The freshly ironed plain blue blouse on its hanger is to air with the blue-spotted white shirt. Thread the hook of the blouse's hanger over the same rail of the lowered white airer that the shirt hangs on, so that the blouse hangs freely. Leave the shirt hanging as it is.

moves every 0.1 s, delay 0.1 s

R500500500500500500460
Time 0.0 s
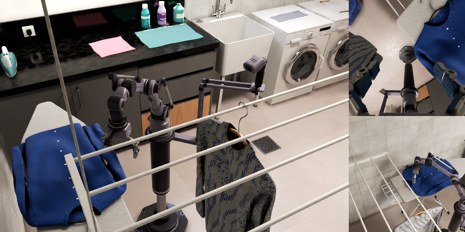C538 R450725480500600500405500532106

R497503499500499500460
R492508497500497500460
R485515494500495500500
R480521490500494500500
R474527488500492500460
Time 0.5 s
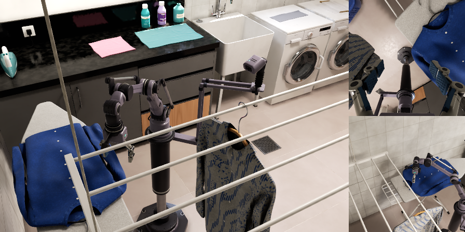C538 R445729478500600500404500526081

R470532486500490500460
R468535485500488500469
R469535485500487500500
R470536485500487500500
R471538484500487501500
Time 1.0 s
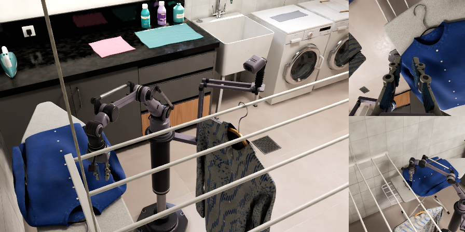C538 R428748470501600500400501505022

R472538484500486501500
R474539485500485500500
R476539485500484500500
R479539485500484500500
R483536487500484500500
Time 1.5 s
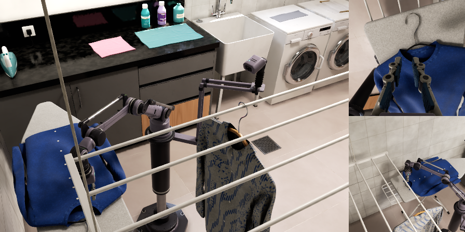C538 R414770462500600500403500477022

R488532488500485500500
R492525490500488501500
R495519494499491501500
R498511496499495500500
hold
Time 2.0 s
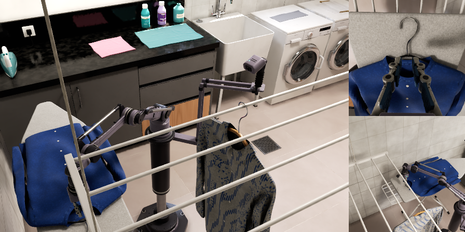C538 R409784457500600500411500455022

R500500500
hold
hold
R500504500
R500510500
R499516500500499500500
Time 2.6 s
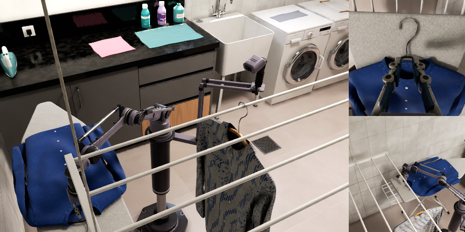C538 R408786457500600500411500455022

R499521500
R499524500
R500525500
R500524500
R500522500
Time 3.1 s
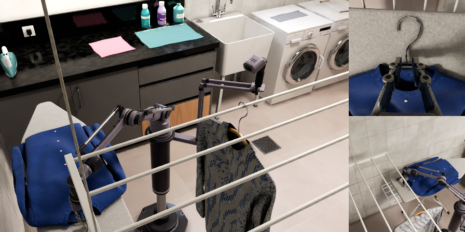C538 R408798457500600500411500454022

R500517500
R500512500
R500507500
hold
hold
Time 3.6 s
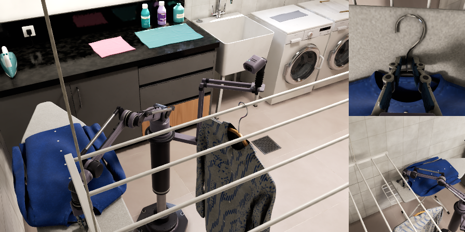C538 R408805457500600500411500454022

R499503500500500500490
R499503500500500500490
R499503500500500500490
R500502500500500500488
hold
hold
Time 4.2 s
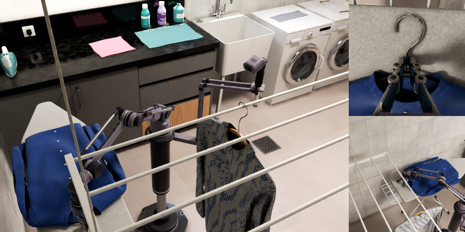C538 R408805457500600500411500454004

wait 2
R500500500
R500494501499499500500
R500486502497499500500
R499478503494500501500
R499474503492500503500
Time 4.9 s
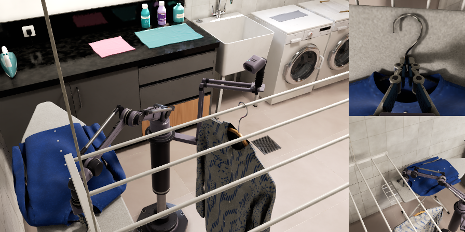C538 R408802457500600497412499453003

R500471504490500504500
R501469504488500506500
R500466505486501506500
R501464505484501506500
R501461506483502504500
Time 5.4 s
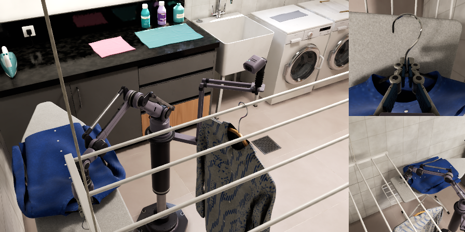C538 R408786459492597477412482456003

R501458506483502502500
R501458506483502501500
R501458506483503500500
R501457506483503498500
R501455507483502496500
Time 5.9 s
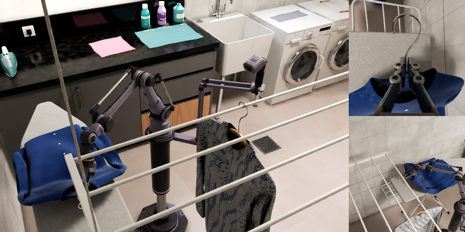C538 R409763463486584448412466468003

R502454507483501494500
R503453507484500493500
R504453508485500492500
R504453508484500492500
R504454508484499492500
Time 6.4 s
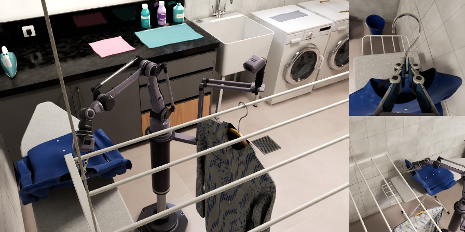C538 R410737467494566425407469480003

R505453508484499492500
R506452509484499491500
R507451509484498491500
R508450510485497491500
R508450510485497491500
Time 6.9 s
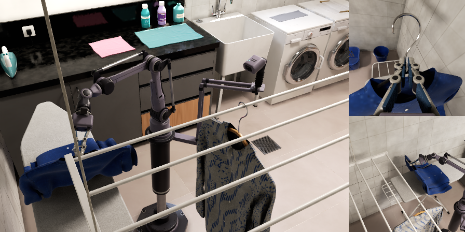C538 R413711472504541409403479486003

R508449510485497491500
R510448511485496492500
R510448511487496492500
R511448511488496492500
R511448511489495493500
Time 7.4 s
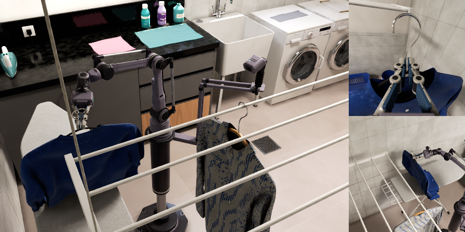C538 R418682478514515402402490484003

R511449512490495493500
R512449512491496494500
R512449512492496494500
R512450511492495495500
R511452511493496495500
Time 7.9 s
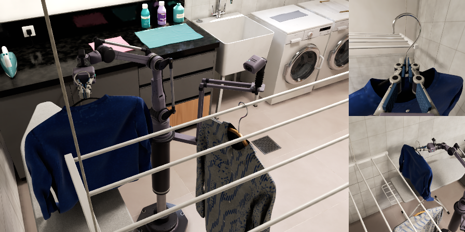C538 R424654484523496403403499477003

R511456511494496496500
R510461509495496497500
R508469507496497497500
R505478505
R502489502
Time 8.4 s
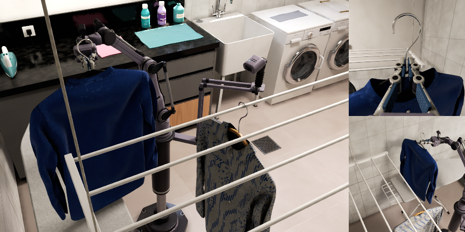C538 R430631489529486405405503470003

hold
hold
hold
R506499502500497499500
R513499503500495499500
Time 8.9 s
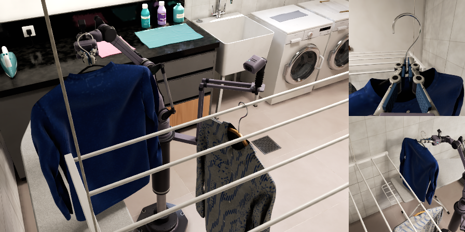C538 R430629490529485406405503470003

R517500504500494499500
R518500504500493500500
R518500504500493500500
R519500504500493500500
R519500504500493500500
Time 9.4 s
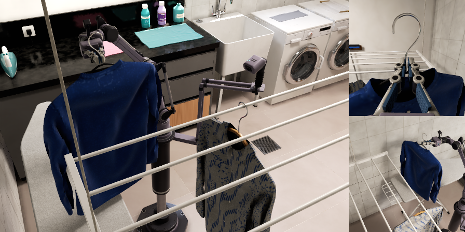C538 R439629492539485409409504460003

R518500504500493501500
R518500504500493501500
R519500503500493500500
R519501502500493500500
R518501502500493500500
